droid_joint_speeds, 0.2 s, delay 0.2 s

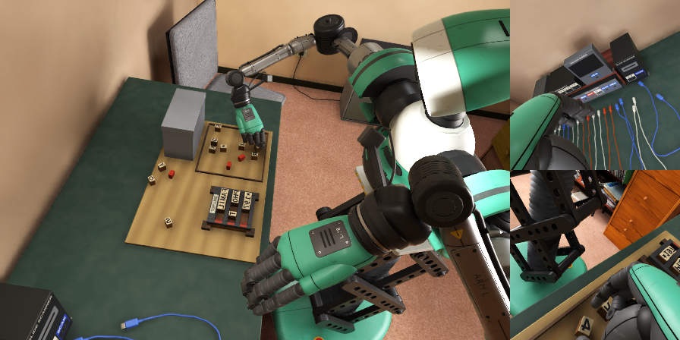R joints 59 85 -76 100 121 -82 -89, 304 -360 52, -25 -5 -97, -18 98 0, 22, tips 15 21 124, 15 73 126, 6 44 73, -10 40 66, -22 39 59. L joints 104 68 -53 109 84 -104 37, 438 301 449, 0 0 -100, -100 0 0, 96, tips 15 12 123, 21 -106 124, 4 -106 125, -13 -107 122, -28 -104 102. Torso joints 282. Base. Camera 583 498 902, -21 -64 -74, -98 18 12

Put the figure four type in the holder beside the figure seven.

[-0.06, -0.05, -0.03, -0.07, -0.02, 0.07, -0.07, 0.85, 0.000, 0.000, 0.000, 0.000, -0.008, 0.000, 0.000, 0.000, 0.000, 0.000, 0.000, 0.000, 0.000, 0.000, 0.000, 0.00, 0.00, 0.00, 0.00, 0.00, 0.00, 0.00, 0.00, 0.000, 0.000, 0.000, 0.000, 0.000, 0.000, 0.000, 0.000, 0.000, 0.000, 0.000, 0.000, 0.000, 0.000, 0.000, 0.000, 0.000, 0.000, 0.00]
